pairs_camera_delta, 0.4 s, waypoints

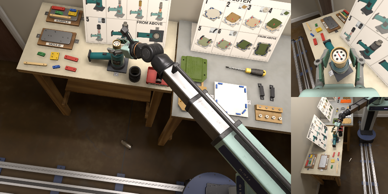R -138 -234 1073, -72 -26 64, 58 -73 36, 57. Base. Camera 1860, 7 -39 -92

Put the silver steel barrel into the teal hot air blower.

position x=+45 y=+37 z=-40 rotation rx=+0.2 ry=-0.8 rz=-1.9 grip=+1 | base forward=+0 left=+0 turn_left=+0.0
